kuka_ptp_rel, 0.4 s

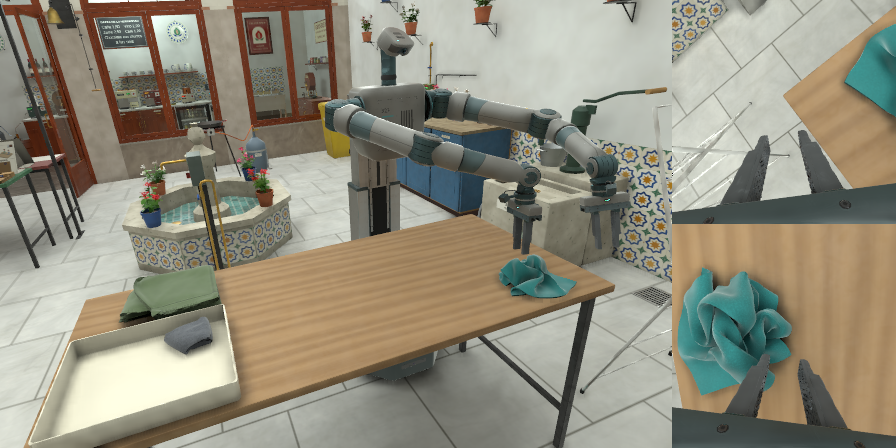R joints 78 -18 -106 44 -94 73 -13, 657 196 76, 8 -2 -100, -97 21 -8, 40. L joints 78 39 -95 58 82 -61 -8, 807 407 105, 26 1 -97, -49 -86 -14, 40. Torso joints 786. Base. Camera 1595 -807 728, -87 30 -39, 35 93 -7

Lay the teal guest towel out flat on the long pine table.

R: PTP_REL {A1 -0.87, A2 0.50, A3 0.25, A4 0.00, A5 -0.10, A6 -1.45, A7 1.17}
L: PTP_REL {A1 -0.02, A2 0.01, A3 0.02, A4 -0.06, A5 0.04, A6 0.01, A7 -0.08}
